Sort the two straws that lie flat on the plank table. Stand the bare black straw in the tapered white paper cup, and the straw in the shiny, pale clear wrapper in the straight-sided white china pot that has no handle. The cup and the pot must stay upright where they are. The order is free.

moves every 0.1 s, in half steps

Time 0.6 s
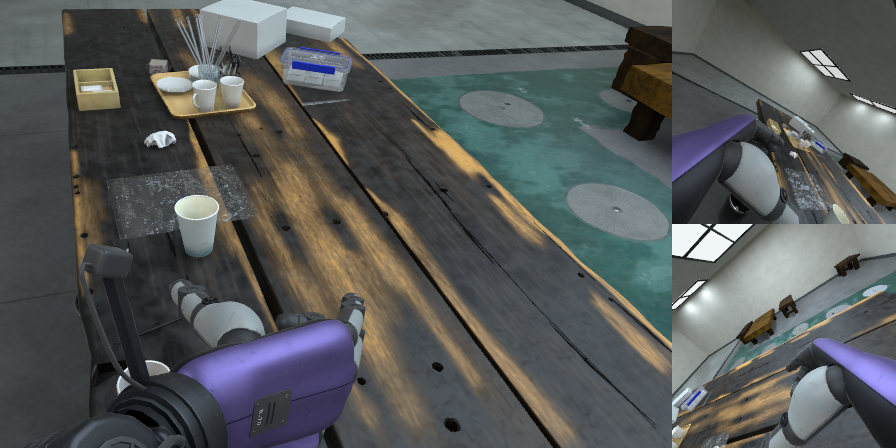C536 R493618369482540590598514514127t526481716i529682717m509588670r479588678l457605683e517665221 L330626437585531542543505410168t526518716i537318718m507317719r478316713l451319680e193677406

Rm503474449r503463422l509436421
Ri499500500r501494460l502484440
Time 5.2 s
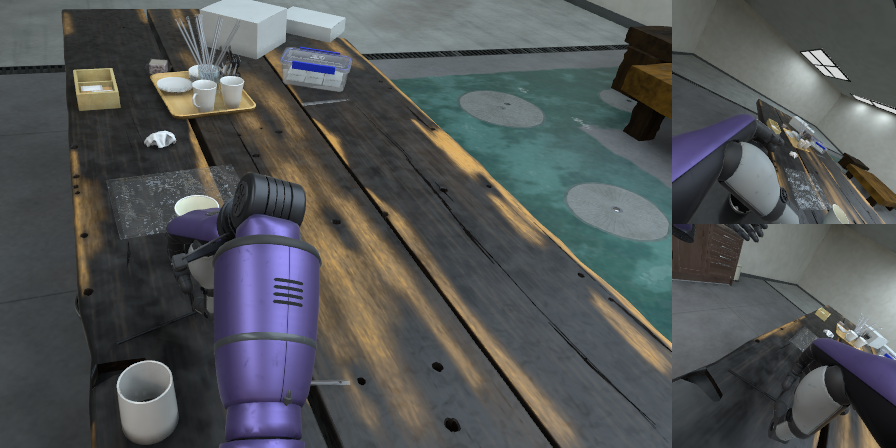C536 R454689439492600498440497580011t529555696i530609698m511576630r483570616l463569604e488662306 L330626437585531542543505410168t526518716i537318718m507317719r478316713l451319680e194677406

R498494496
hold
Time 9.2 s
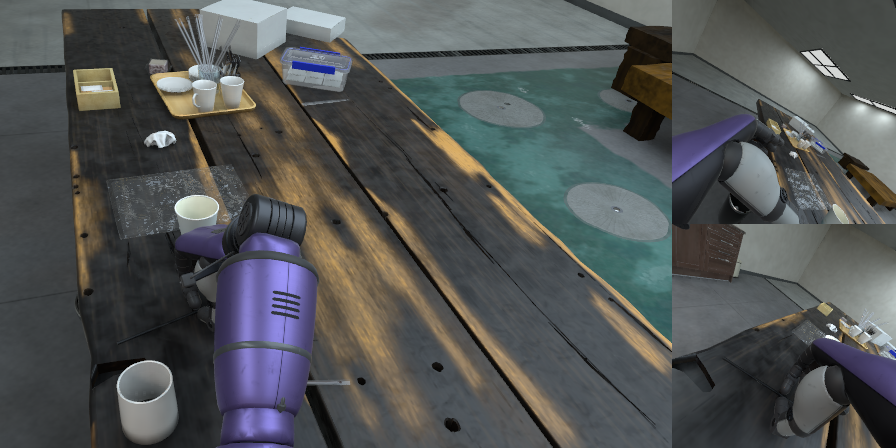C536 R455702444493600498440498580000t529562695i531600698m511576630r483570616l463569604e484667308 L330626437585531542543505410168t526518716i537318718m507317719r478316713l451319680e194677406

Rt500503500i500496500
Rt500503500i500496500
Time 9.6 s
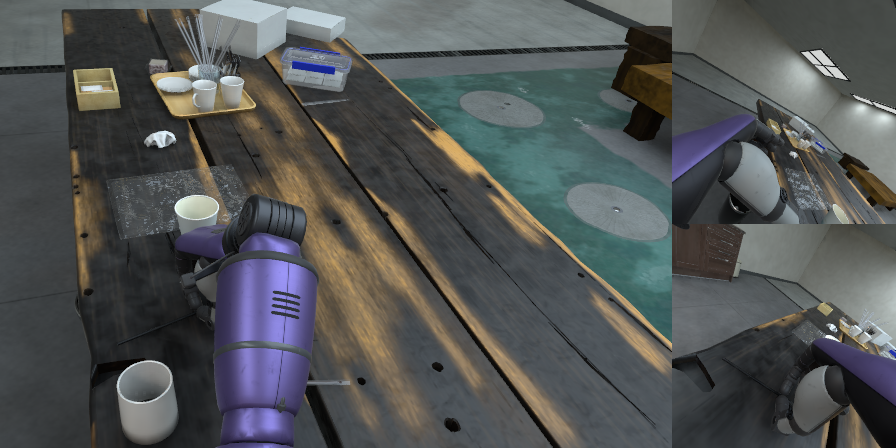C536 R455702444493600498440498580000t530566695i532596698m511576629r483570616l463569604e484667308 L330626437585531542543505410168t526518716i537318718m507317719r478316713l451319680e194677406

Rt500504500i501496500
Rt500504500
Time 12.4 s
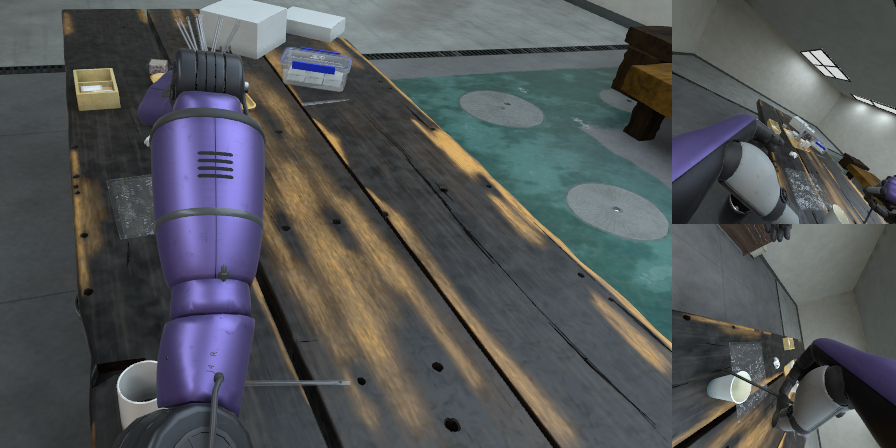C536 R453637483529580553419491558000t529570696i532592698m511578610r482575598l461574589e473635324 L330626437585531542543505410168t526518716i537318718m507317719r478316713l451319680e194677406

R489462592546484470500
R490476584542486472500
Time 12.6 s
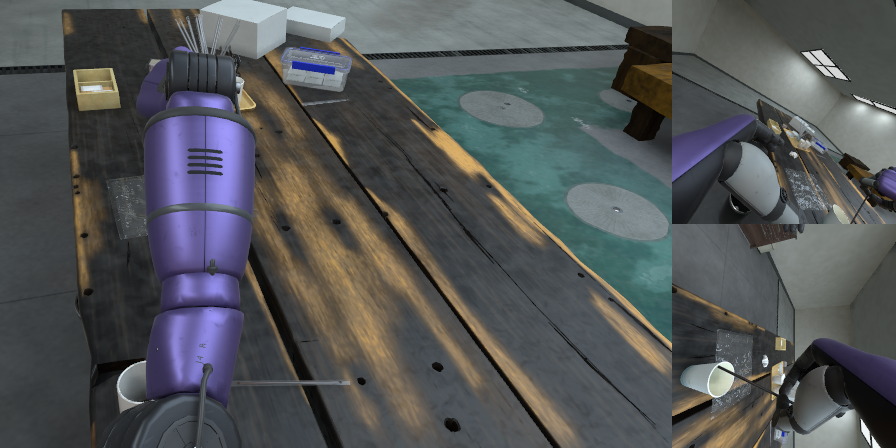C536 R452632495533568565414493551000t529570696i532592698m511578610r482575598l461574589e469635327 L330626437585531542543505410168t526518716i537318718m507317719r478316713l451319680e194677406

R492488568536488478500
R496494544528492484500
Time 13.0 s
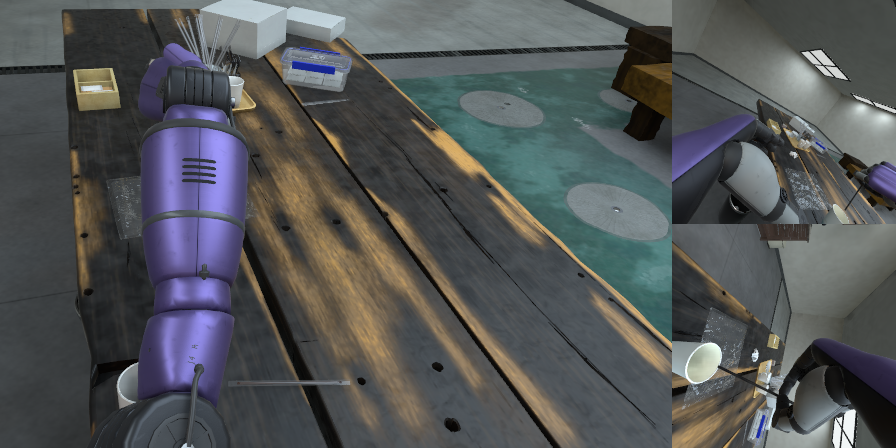C536 R451630506537552577411495545000t529570696i532592698m511578610r482575598l461574589e466639329 L330626437585531542543505410168t526518716i537318718m507317719r478316713l451319680e194677406

hold
hold
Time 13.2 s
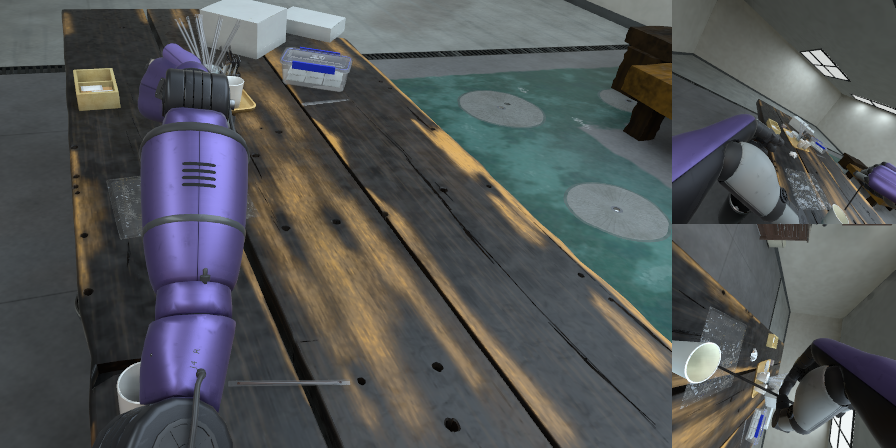C536 R451630506536551578411495545000t529570696i532592698m511578610r482575598l461574589e467640329 L330626437585531542543505410168t526518716i537318718m507317719r478316713l451319680e194677406

hold
hold
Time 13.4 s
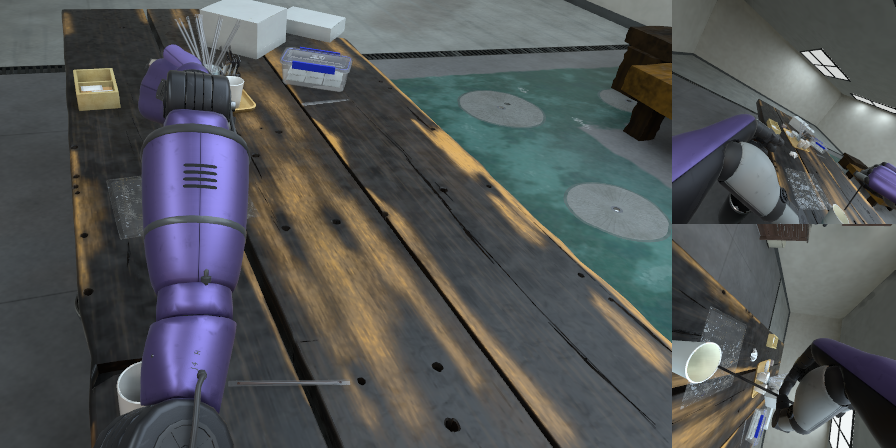C536 R451630506536551578411495545000t529570696i532592698m511578610r482575598l461574589e467640328 L330626437585531542543505410168t526518716i537318718m507317719r478316713l451319680e193677406

R498500498
hold
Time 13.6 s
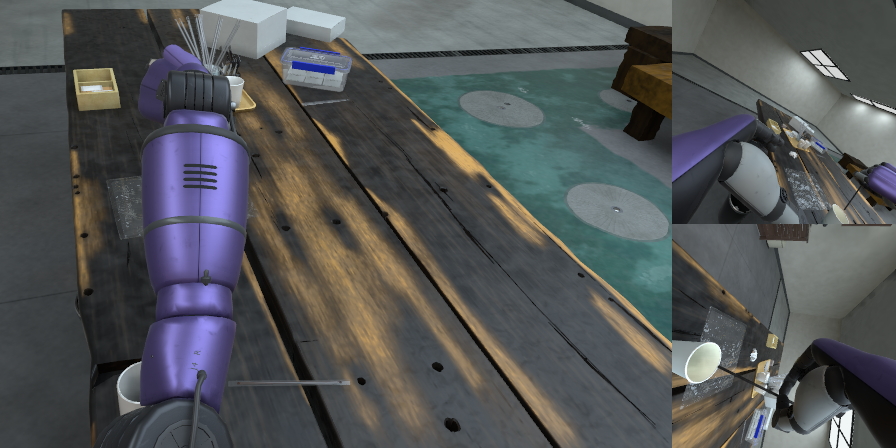C536 R451630506536551578411495545000t529570696i532592698m511578610r482575598l461574589e467640328 L330626437585531542543505410168t526518716i537318718m507317719r478316713l451319680e193677406

hold
R498498496
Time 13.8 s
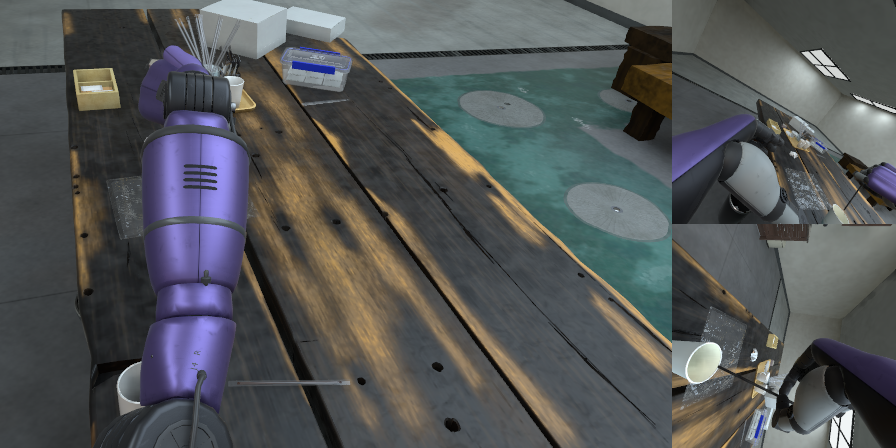C536 R451630506536551578411495545000t529570696i532592698m511578610r482575598l461574589e467640328 L330626437585531542543505410168t526518716i537318718m507317719r478316713l451319680e193677406

hold
R498498496
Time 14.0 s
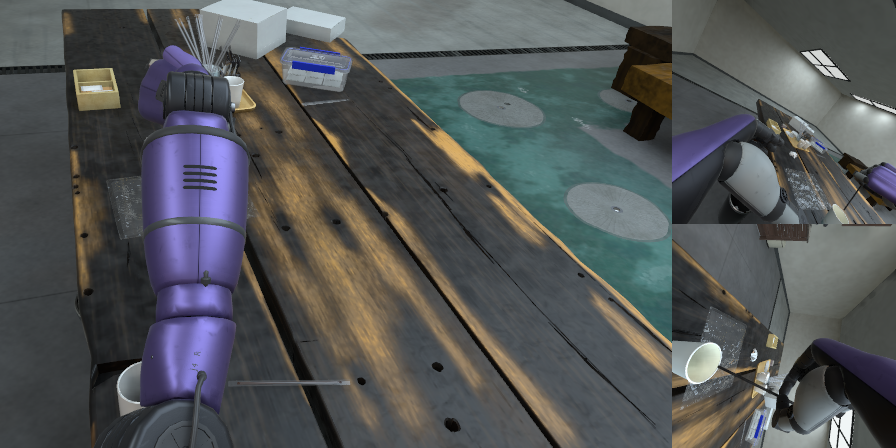C536 R451630506536551578411495545000t529570696i532592698m511578610r482575598l461574589e467640328 L330626437585531542543505410168t526518716i537318718m507317719r478316713l451319680e193677406

R498512494
R498530492e492518504
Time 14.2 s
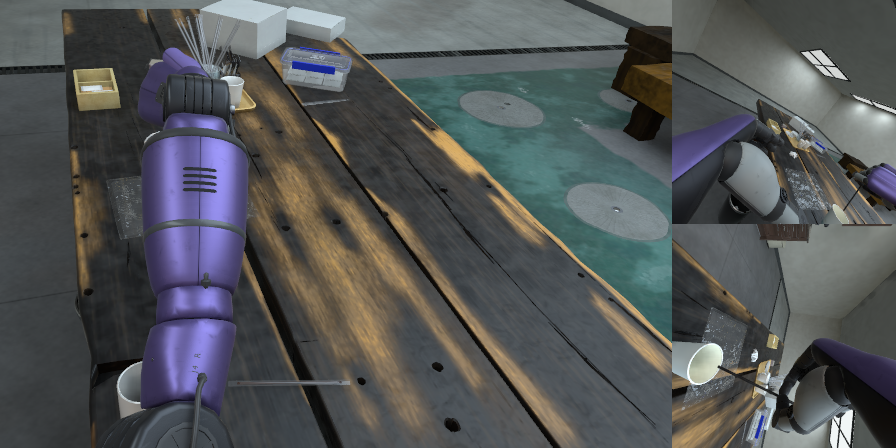C536 R451632506536551578411495545000t529570696i532592698m511578610r482575598l461574589e467641328 L330626437585531542543505410168t526518716i537318718m507317719r478316713l451319680e193677406

R498550490e498532500
R498564488e498544500
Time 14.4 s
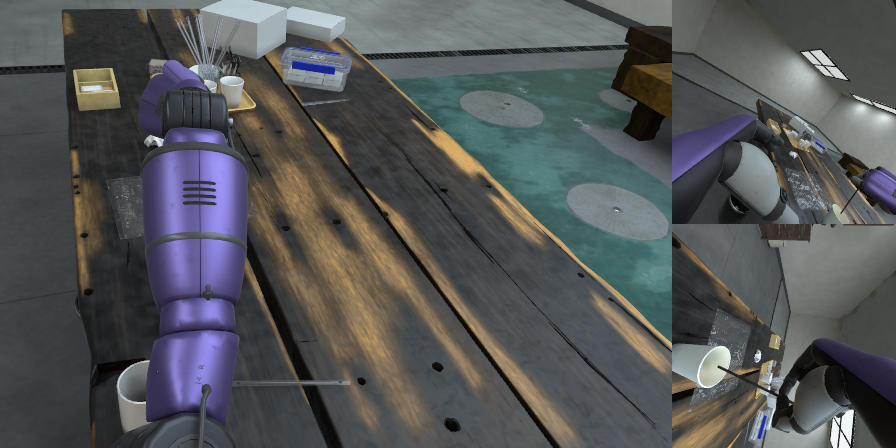C536 R451638505537551578411495545000t529570696i532592698m511578610r482575598l461574589e469644327 L330626437585531542543505410168t526518716i537318718m507317719r478316713l451319680e193677406

R496572486e498550498
R496570486500498500500
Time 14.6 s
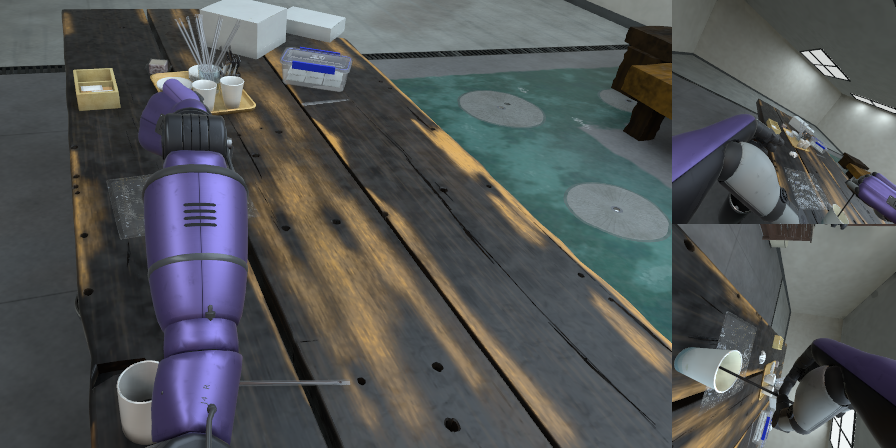C536 R450647504537551578411495545000t529570696i532592698m511578610r482575598l461574589e471650325 L330626437585531542542505410168t526518716i537318718m507317719r478316713l451319680e193677406

R496568486
R496568488
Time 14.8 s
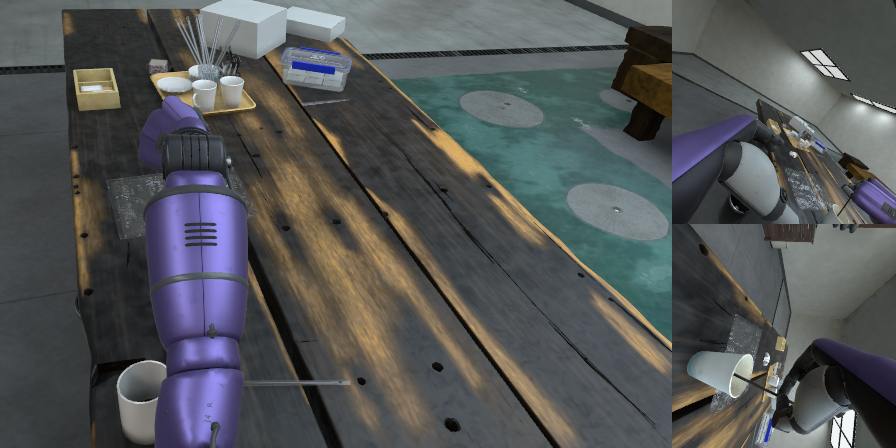C536 R450654503536550578411495545000t529570696i532592698m511578610r482575598l461574589e472655322 L330626437585531542542505410168t526518716i537318718m507317719r478316713l451319680e193677406

R496558490
R496540492
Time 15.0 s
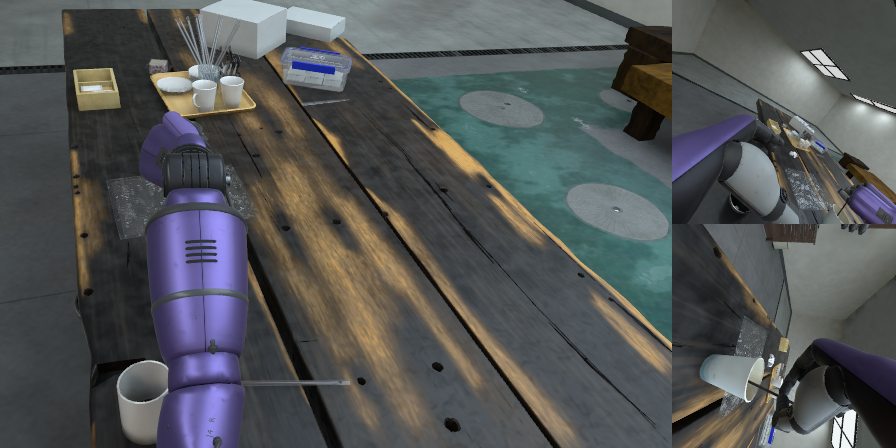C536 R450659502536551578411495545000t529570696i532592698m511578610r482575598l461574589e473660321 L330626437585531542543505410168t526518716i537318718m507317719r478316713l451319680e193677406

R498516494498500502500
hold
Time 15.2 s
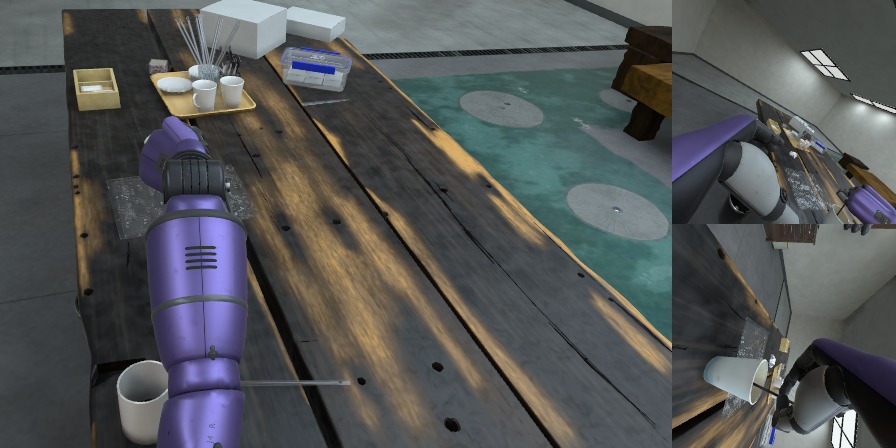C536 R450662502536551578411494545000t529570696i532592698m511578610r482575598l461574589e473662320 L330626437585531542543505410168t526518716i537318718m507317719r478316713l451319680e194677406

hold
R498498496
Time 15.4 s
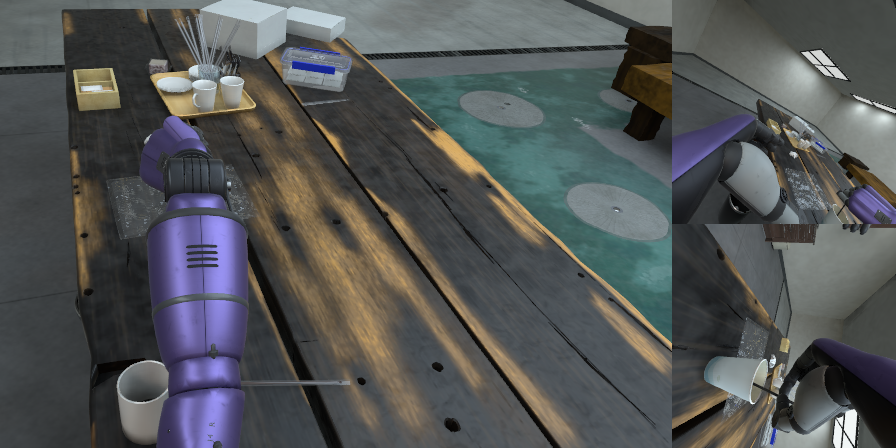C536 R450662502536551578411494545000t529570696i532592698m511578610r482575598l461574589e473661320 L330626437585531542543505410168t526518716i537318718m507317719r478316713l451319680e194677406

Rt500507497i501493497
Rt500503499i500497499
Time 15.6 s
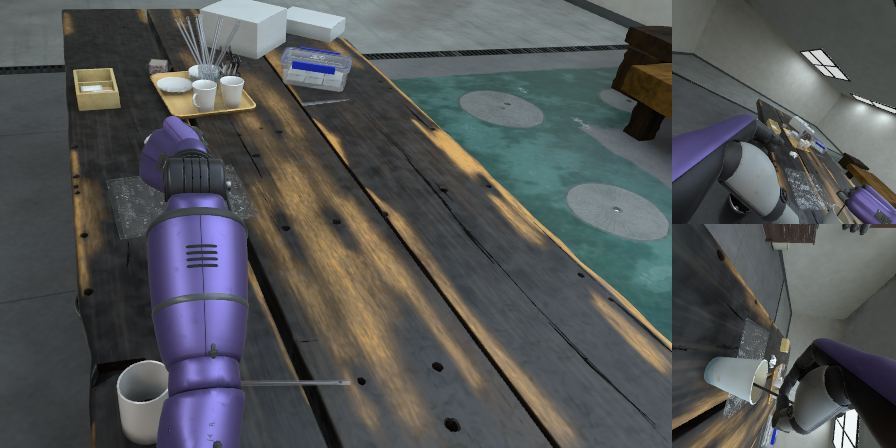C536 R450662502536552578411494545000t529570696i532592698m511578610r482575598l461574589e473661320 L330626437585531542543505410168t526518716i537318718m507317719r478316713l451319680e194677406

Rt500499500i500501500l500500501
Rt500498500i500502500l500500501
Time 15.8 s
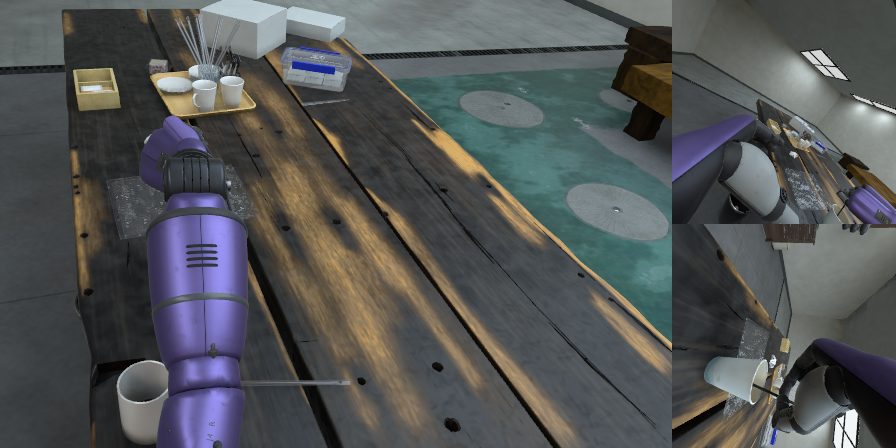C536 R450662502536552578411494545000t529570696i532592698m511578610r482575598l461574589e473661320 L330626437585531542543505410168t526518716i537318718m507317719r478316713l451319680e194677406

Rt500497500i499504500l501500500
Rt500491500i498510500m500498507r500499503l502497504
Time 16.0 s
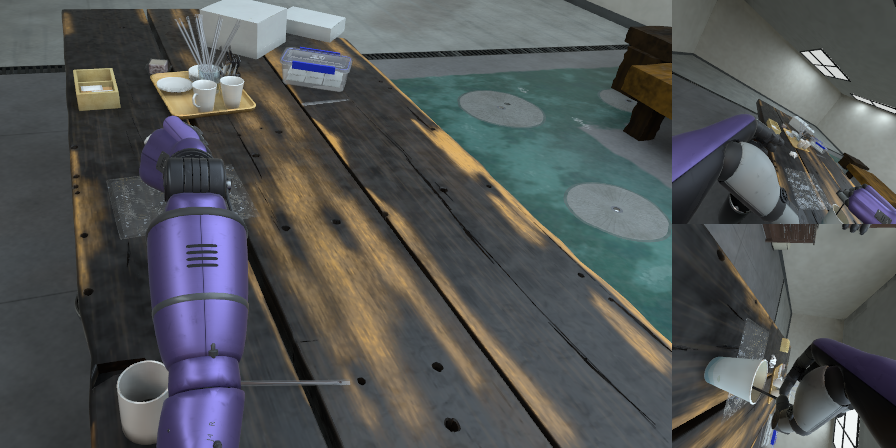C536 R450662502536552578411494545000t529567696i532595698m511578610r482575598l461574590e473661320 L330626437585531542543505410168t526518716i537318718m507317719r478316713l451319680e194677406

Rt500488500i498514500m500499507r500496511l501498505
Rm500496509r500499508l501496509
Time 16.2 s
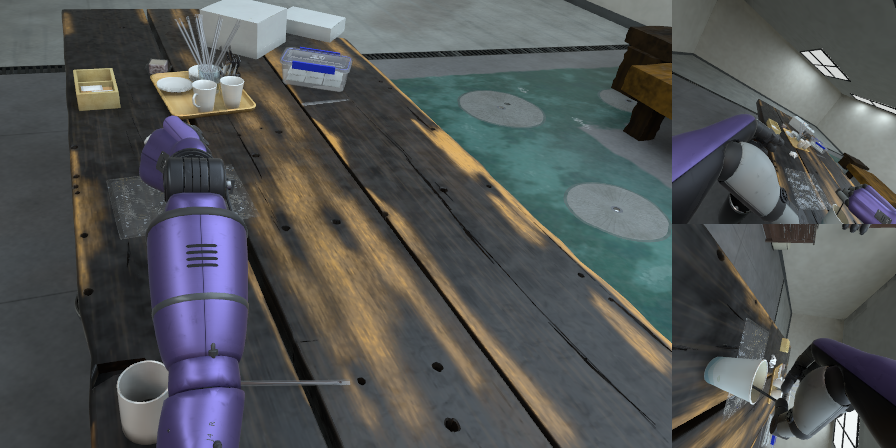C536 R450662502536552578411494545006t529559696i530605698m511577616r482572605l462571594e473661320 L330626437585531542543505410168t526518716i537318718m507317719r478316713l451319680e194677406

Rm500499510r500499504l500499506
Rm500501508r500500504l500500505
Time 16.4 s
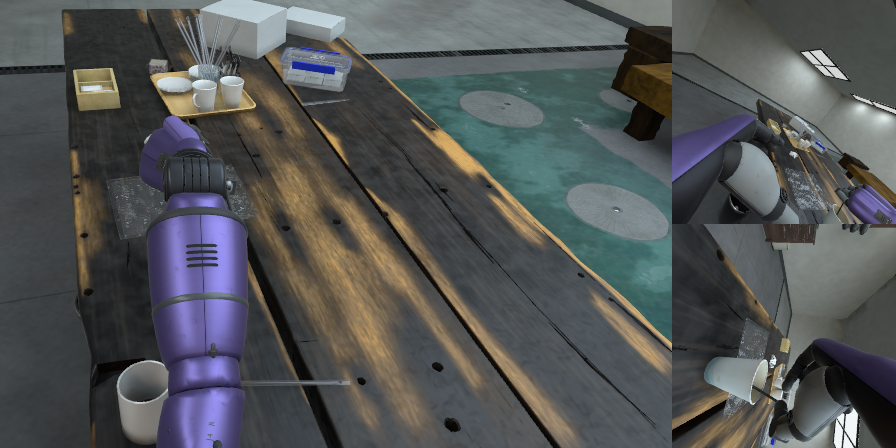C536 R450662502536552578411494545009t529556696i530608698m511574621r482573607l462570598e473661320 L330626437585531542543505410168t526518716i537318718m507317719r478316713l451319680e194677406

Rm500502506l501500503
Rm500500504r500500504l501500503
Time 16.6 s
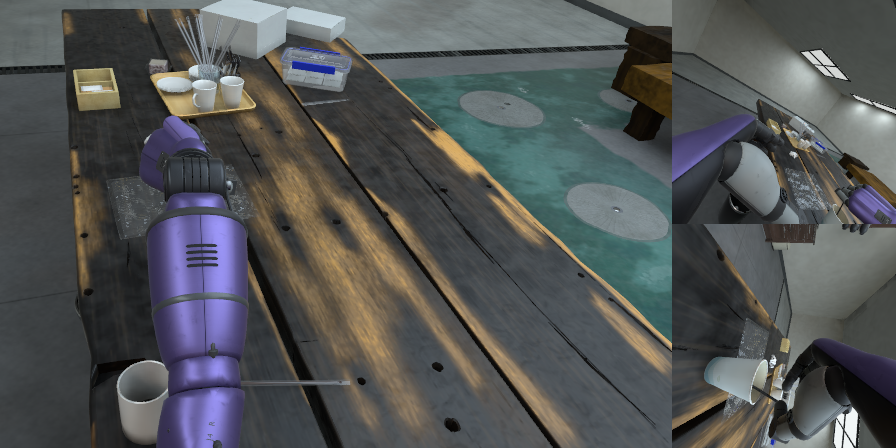C536 R450662502536552578411494545010t529556696i530609698m511576625r483572610l462570600e473661321 L330626437585531542543505410168t526518716i537318718m507317719r478316713l451319680e194677406

R498496496m500500504r500500504
R494490486m500501503l501499502
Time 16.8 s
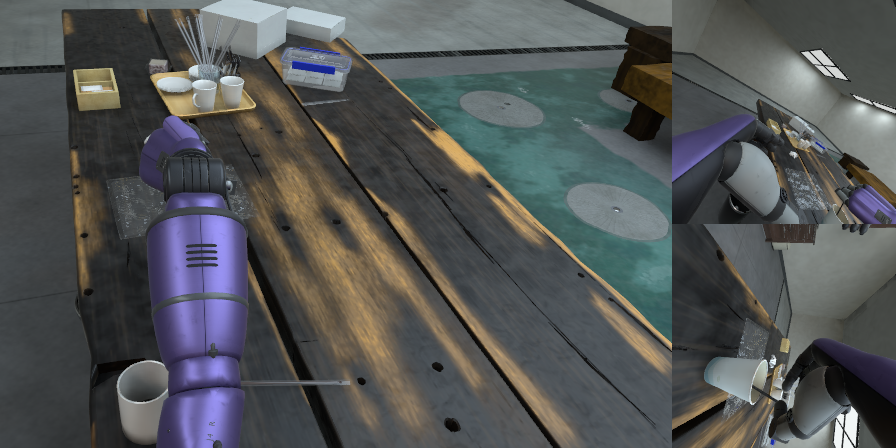C536 R449662501536552578411494545010t529556696i530609698m511575628r483572613l462570602e473661320 L330626437585531542543505410168t526518716i537318718m507317719r478316713l451319680e194677406

R488480470r500499503
R490470448r500499502l501499501
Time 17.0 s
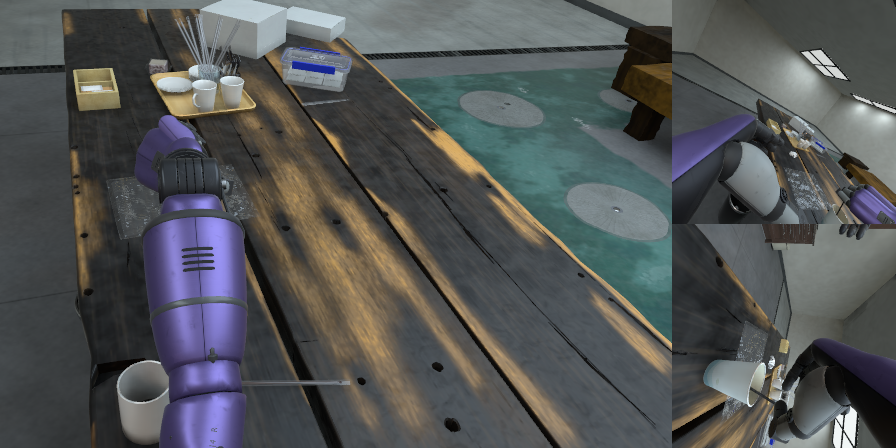C536 R448659498536551578411494545010t529556696i530609698m511576629r483571614l462569603e475662319 L330626437585531542542505410168t526518716i537318718m507317719r478316713l451319680e193677406

R496468430498502502500l501499501
R515478414494504504500
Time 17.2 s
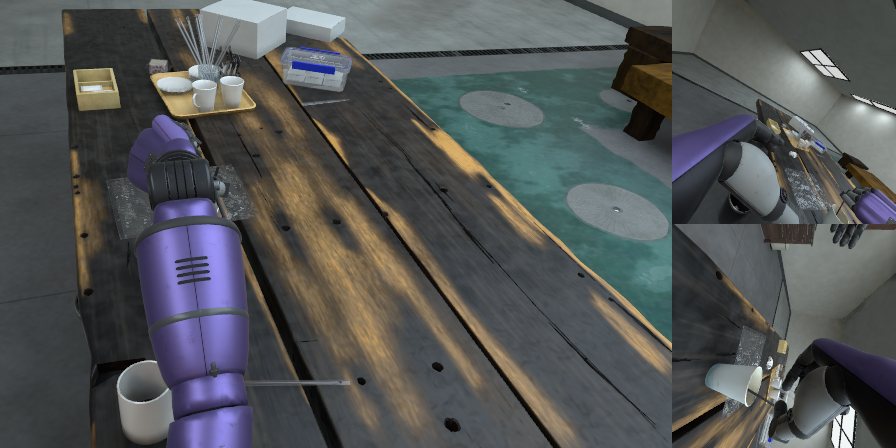C536 R448656489536551578411493546010t529556696i530609698m511576629r483571615l463568604e479663315 L330626437586531542542505410168t526518716i537318718m507317719r478316713l451319680e193677406

R539488406492506506500
R559496402490508510500
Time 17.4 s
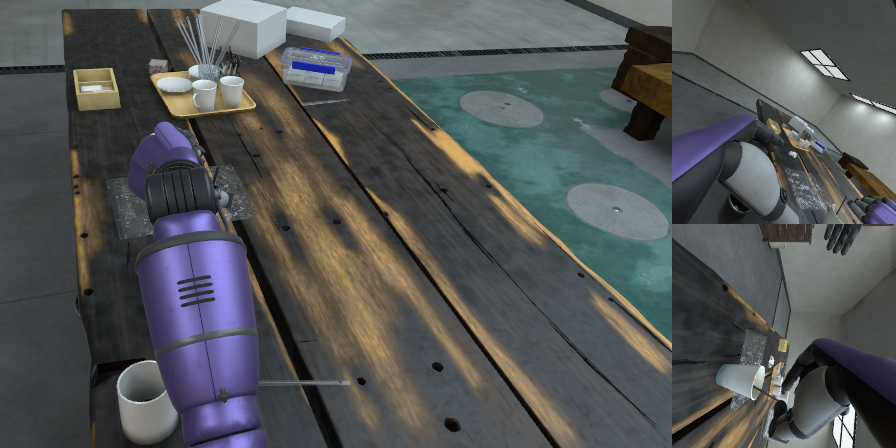C536 R451655482537552576412493548010t529556696i530609698m511576629r483571615l463568604e485665308 L330626437586531542542505409168t526518716i537318718m507317719r478316713l451319680e193677406

R567504402488510514500e550508440
R571512406484514518500
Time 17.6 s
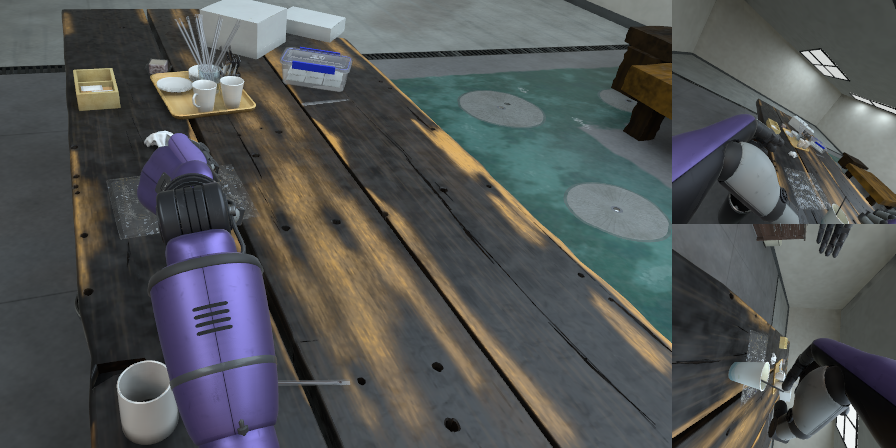C536 R460656468537557573415489552010t529556696i530609698m511576629r483571615l463568604e492667299 L330626437586531542542505409168t526518716i537318718m507317719r478316713l451319680e193677406

R573518410478518524500
R574526416474522528500
